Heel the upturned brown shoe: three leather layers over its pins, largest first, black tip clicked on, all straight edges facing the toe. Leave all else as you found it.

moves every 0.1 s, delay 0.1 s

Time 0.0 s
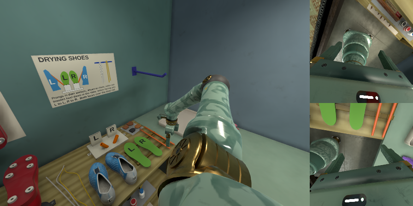C525 R523636397499600500533500594110e554533352 L447641247501600500535499594110e407569188 E430525

hold
E510501
E535502
E569503
E601505
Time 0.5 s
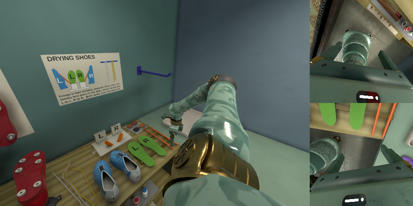C525 R535636395499600500540500592110e563533348 L448640251501600500541499591110e405569195 E434525

E618506
E617506
E596505
E562503
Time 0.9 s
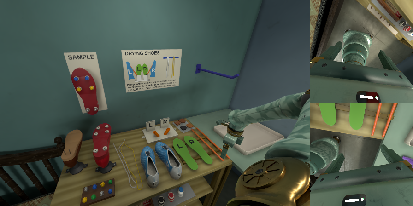C527 R614636356500600500580500560110e615532301 L467640273501600500581499559110e402569246 E464527

hold
hold
hold
hold
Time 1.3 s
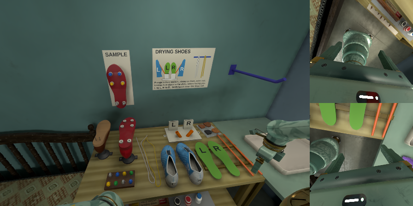C527 R627636343500600500586500551110e622532288 L473640277501600500587499550110e405569257 E470527

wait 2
R504499498501502500463 L496500498
R509499497503505500500 L491500496
R516499494505510500500 L483499493
R522498492507513501500 L478499491
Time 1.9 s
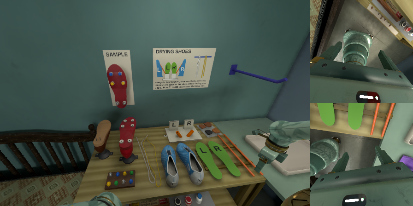C527 R630635342499600503588499547073e623531287 L470640276501600500587499550110e401568254 E470527

R528498490509516501500 L472500489
R531498490510518501500 L469500487
R535498489510520500500 L466500486
R535498489510520501500 L465500486
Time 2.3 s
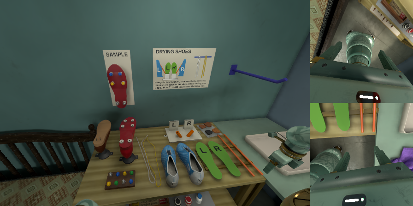C527 R640635339500599514596496528073e624529283 L460640272501600500587499550110e394567248 E470527

R536498489511521501500 L464500486
R536498489511521501500e508507478 L464500486
R535498488510520500500e509511474 L465500486
R534499489509519500500e508514474 L467500486
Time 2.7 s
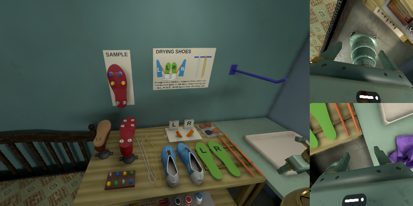C527 R657634334505596529600496494073e628531272 L444640266501600500587499550110e381565231 E470527

R531499490509517500500e506513478 L470500488
R526499492508515501500e504512482 L474499490
R520499494506511500500e503509487 L480500493
R513499496504508500500e502507491 L487500495
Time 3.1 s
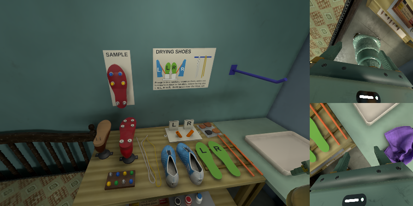C527 R668634331512592538596499473073e629535266 L433640261501600500587499550110e376563221 E470527

R507499498 L494500498
hold
hold
hold
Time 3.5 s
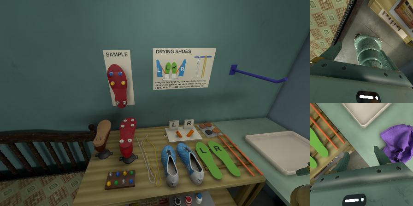C527 R672633330514591540594500466073e630537263 L430640260501600500587499550110e375562218 E470527

hold
L500501500
R500499500 L500503500e500506499
Re499501499 L500506499e499510499
Re498502498 L499508499e499512499
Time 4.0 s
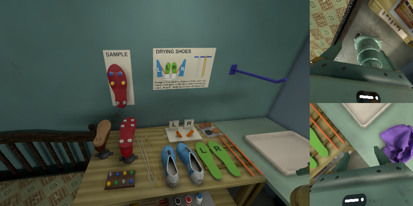C527 R672633330514591540594500466073e630537263 L430640260501600500587499550110e375563218 E470527

Re498503497 L499510500e499512501
R500499499e497504496 L500512500e499514502
R500499499e497505496 L501515499e498517502
Re496507496 L500517499e498519502
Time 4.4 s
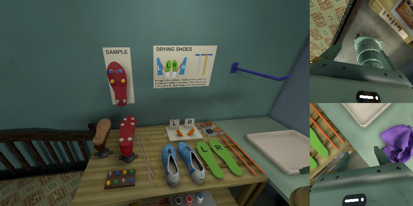C527 R672628328515591540594500466073e630534261 L431640259501600500587499550110e375565217 E470527

Re495508496 L500518500e497521503
Re495509496 L500519500e497523503
Re494509496 L500521500499500500500e497524503
R500499500e494509496 L500521500e497524503
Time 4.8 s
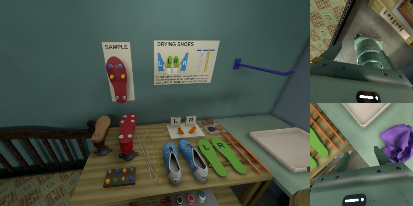C527 R674621326515591540594500466073e629529257 L432640256501600500587499550110e375565215 E470527

Re494510496 L500523500e497525503
Re494510496 L500523500e497524502
Re494510497 L500523500e497524502
Re493510498 L500521500e497523503
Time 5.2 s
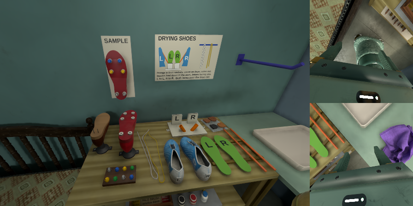C527 R675612324515591540594500466073e629525253 L434641254501600499587500550110e376567214 E470527

Re493511498 L500520500e496523503
Re492511498 L499519500e496523503
Re492512498 L500520499e496524503
Re492512499 L500520500e496524504
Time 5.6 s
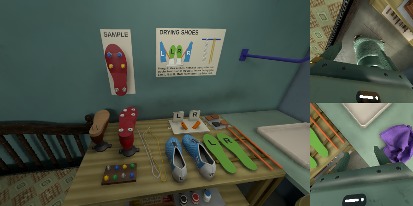C527 R677603320515591540594500466073e627521249 L436641250501600499587500550110e376570212 E470527

Re492513499 L500519500e496523504
Re492513500 L500518500e496522504
Re492512500 L500516499e496521504
R500500499e492512501 L501514499e495520504
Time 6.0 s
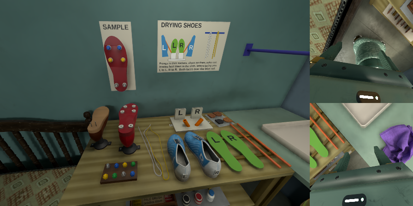C527 R679595317515591540594500466073e626517245 L437641247501600499587500550110e377569210 E470527

Re493510501 L501511500e496517504
Re495508501 L500509501e497513503
R500500500 L500507500e498510501
L500505499501500500500e499507500
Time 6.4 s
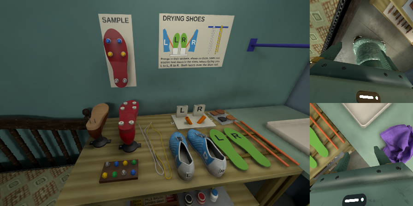C527 R681588314515591540594500466073e625514242 L439638244501600499587500550110e377570209 E470527

L500503499e500504499
hold
hold
hold
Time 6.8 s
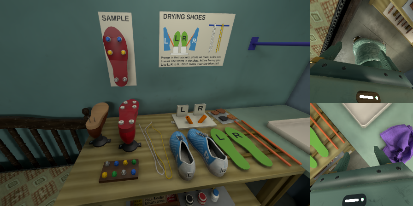C527 R681587313515591540594500466073e625514242 L440638243501600500587499550110e377569208 E470527

hold
E497500
L500500500 E478498
E449496
E421494
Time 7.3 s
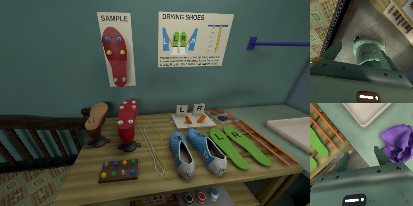C527 R680587317514591540595500468073e625514244 L439639242501600500586499552110e378570206 E469527

E409493
E421494
E449496
hold
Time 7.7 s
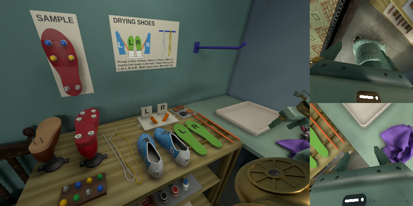C525 R636588374499591542600500504073e610514287 L437639219501600500562499579110e393570163 E448525

hold
hold
hold
hold
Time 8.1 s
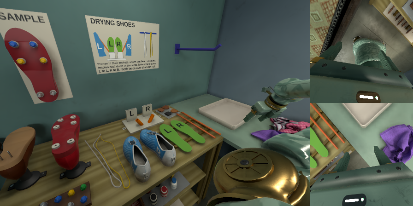C525 R627588381496591542600500509073e606514293 L438639216501600501557499582110e396570157 E445525

hold
B500499501
B501493509
B503484521
B505473534
B508464546
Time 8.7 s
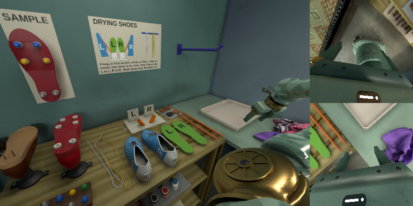C525 R627587382496590542600500509073e607515294 L438639216501600501557499582110e397570158 E445525

B510456557
B511450565
B512446571
B514443574
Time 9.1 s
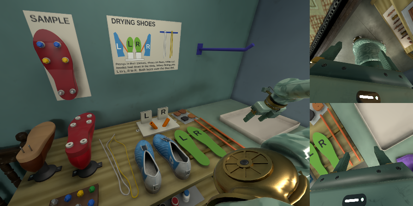C525 R627588382496591542600500509073e607514293 L438639216501600501557499582110e397570157 E445525

B514443574
B513445572
B512449567
B510454560
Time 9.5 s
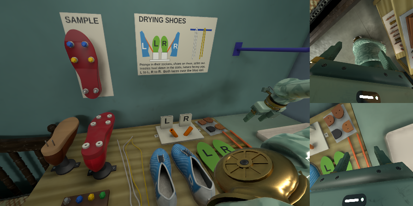C525 R627588381496591542600500509073e606514293 L438639216501600500557499582110e396570157 E445525

B508461550
B506469539
B504480526
B502490513
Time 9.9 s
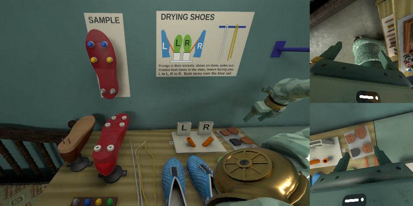C525 R627588381496591542600500509073e606514294 L438639216501600500557499582110e397570157 E445525

hold
hold
hold
hold
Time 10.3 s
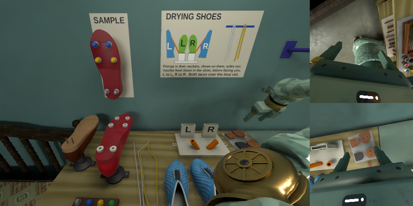C525 R627588381496591542600500509073e606514293 L438639216501600501557499582110e396570157 E445525

hold
hold
R501504503501500500500
R501509507e505512503
R502518513502498500500e509526506
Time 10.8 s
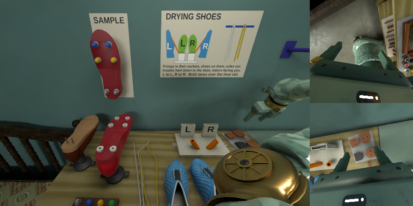C525 R627589382496590543600500509073e607517294 L438639216501600501557499582110e397570157 E445525

R503526518502495500500e511538511
R504534524502494501500
R504537526501493501500
R504535525502493500500e498544525
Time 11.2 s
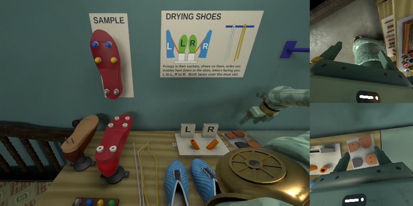C525 R629600391492589545599501516073e610533301 L438639216501600501557499582110e396570157 E445525

R503530521502494499500e496540522
R503523516
R502517511500498500500
R502510507
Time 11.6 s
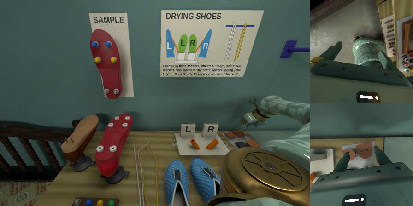C525 R630610398489588546597500523073e608544308 L438639216501600501557499582110e396570157 E445525

R501505504e498512505
R501502501e500507500
hold
hold
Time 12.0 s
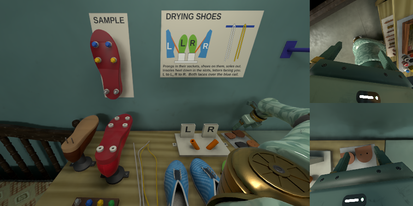C525 R630614400489588545597500524073e607549311 L438639216501600501557499582110e396570157 E445525

hold
hold
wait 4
R501503505500500500493
R501508509
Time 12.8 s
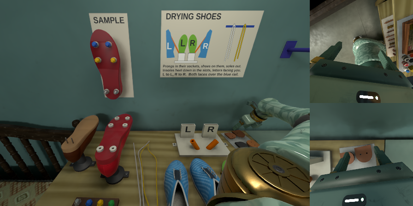C525 R630614400489588545597500523073e607549311 L438639216501600501557499582110e396570157 E445525

R500512511
R500514508500499499500
R500512505
R500511502e496513505
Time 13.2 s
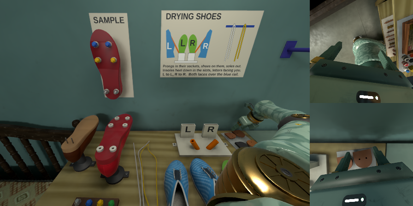C525 R630619405489588545597500524066e602555317 L438639216501600501557499582110e396570157 E445525

R500509500
R500507499
hold
hold
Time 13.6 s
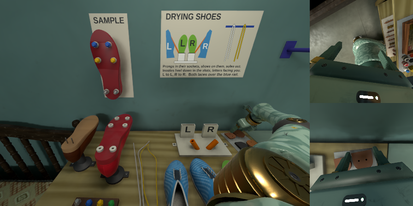C525 R630623405489588545597499524066e602558318 L438639216501600501557499582110e396570157 E445525

hold
R501500500500500500460
R501500500500500500460
R500500500500500500460
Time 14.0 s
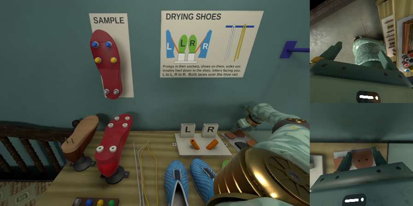C525 R630623405489588545597499524058e602558318 L438640216501600501557499582110e396570157 E445525

R500500500500500500490
R500499500500500500490
R500499500500500500490
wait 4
R500500500
Re500508498 Le500500501
Re499513497
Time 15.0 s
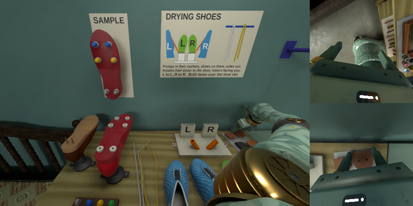C525 R630622405489588545597499524058e602559318 L438639216501600500557499582110e396570157 E445525

R500501499e499515497
Re498514499
R500497499
R501491497
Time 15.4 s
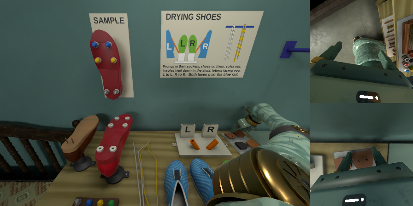C525 R630622405489588545597499524058e601564317 L438640216501600500557499582110e396570157 E445525

R498480493
R495467488e517490475
R486461479
R473461469
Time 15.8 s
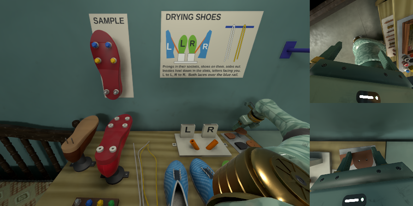C525 R627611400490588546597499524058e608561307 L437640216501600500557499582110e396571157 E445525

R461465463500500501500
R454468461
R449473464499500501500
R445478469499501501500e505480471
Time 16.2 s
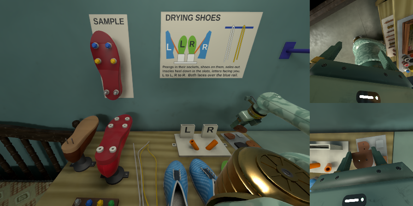C525 R610598385491588546597498523058e615552287 L437640216501600500557499582110e396571158 E445525

R440482477e502482483
R436486484500502501500e500482495
R434490490500503501500e498480509
R433495495e496482521
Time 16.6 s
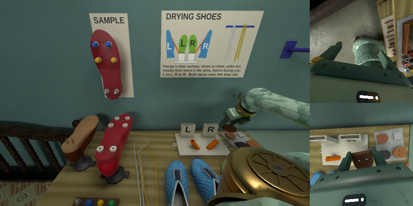C525 R585591377492588547598498520058e616543283 L438639216501600501557499582110e396570158 E445525

R431497498499502501500e493483531
R432497499500503501500e489484539
R433496499500503500500e485486544
R433494499500503501500e481490548
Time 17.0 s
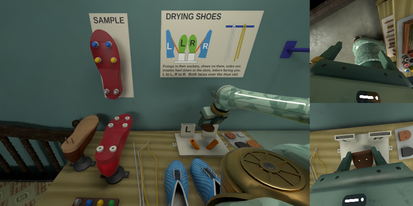C525 R557590376494588546599499516058e612536298 L438639216501600500557499582110e396570157 E445525

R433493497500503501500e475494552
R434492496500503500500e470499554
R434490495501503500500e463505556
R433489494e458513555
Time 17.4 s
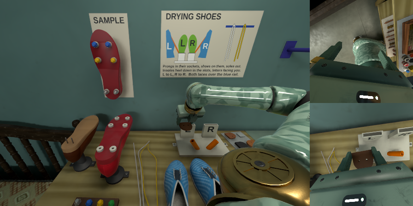C525 R529587373496589546599499512058e599535321 L438639216501600500557499582110e396570157 E445525

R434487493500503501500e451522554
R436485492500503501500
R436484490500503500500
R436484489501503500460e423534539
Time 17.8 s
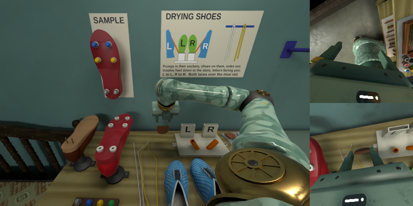C525 R502581370497589546600499508048e575547342 L438639216501600500557499582110e396570157 E445525

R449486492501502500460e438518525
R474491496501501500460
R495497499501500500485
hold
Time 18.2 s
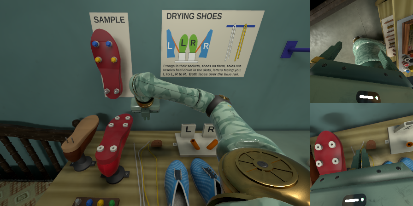C525 R489577367498588547600499506000e559551348 L438639216501600501557499582110e396570157 E445525

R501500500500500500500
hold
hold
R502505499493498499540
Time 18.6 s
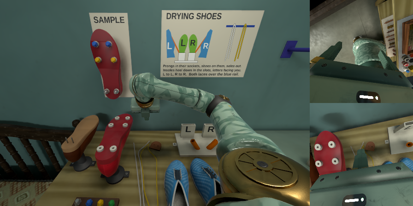C525 R489577367498589547600499506000e559551348 L438639216501600501557499582110e396570157 E445525

R504512499487493497540
R506520501484481492540
R507523502483468489530
R507522501483460489500
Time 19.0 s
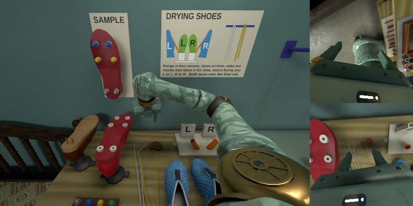C525 R491583368499595530597494525070e561552348 L438639216501600501557499582110e396570157 E445525

R506520500483457491500
R506518500484456493500
R505518501485455495500
R505518502490454497500
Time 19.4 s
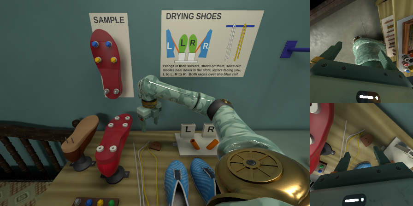C525 R493592368500600506563496577070e562555347 L438639216501600501557499582110e397570157 E445525

R505517503496455499500e502512498
R506517504499455500500e504513497
R506517504500454500500
R506517505500455500500
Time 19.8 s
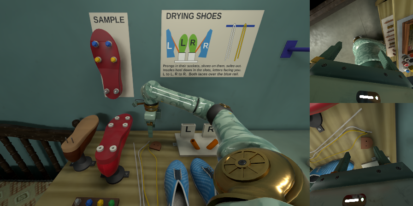C525 R496600370500600499496501600070e562561346 L438639216501600501557499582110e397570157 E445525

R505517504500455500500
R505518505500454500500
R505518505500454500500e501515496
R506518505500455500500e502516495
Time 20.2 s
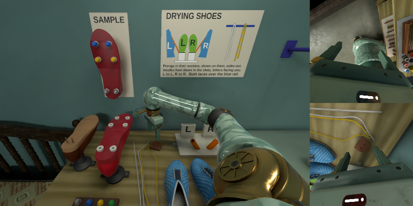C525 R498608372500600499436501577070e564566345 L438639216501600501557499582110e397570157 E445525

R506519505500457500500e501516495
R506520504500465500500e501515495
R506518504501476500500
R504513503501488500500
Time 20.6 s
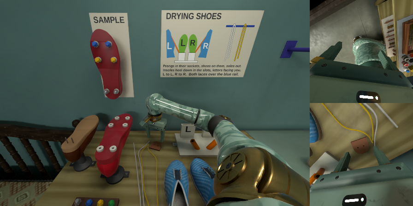C525 R500616374500600499407500537070e564572343 L438639216501600501557499582110e397570157 E445525

R503507502
R501503501500499500500
hold
hold
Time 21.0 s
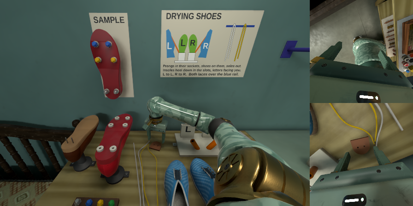C525 R501618375500600500406500533070e565573342 L438639216501600501557499582110e397570157 E445525

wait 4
R500498499
hold
hold
R501500500
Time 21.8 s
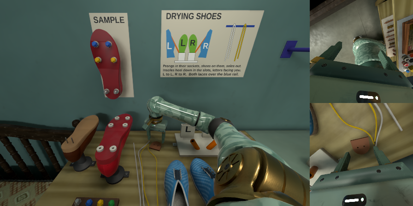C525 R501618374500600500406500533070e565573342 L438639216501600501557499582110e397570157 E445525

hold
R501500500500500500496
R500505498
R501511497
R501517497
R500519498
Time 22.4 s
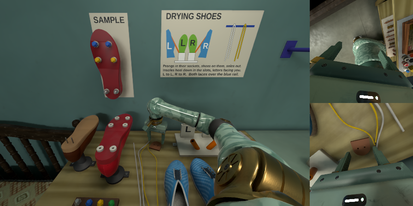C525 R501620374500600500406500533066e565574342 L438639216501600501557499582110e397570157 E445525

R500516499
R500509499
R501504499
hold
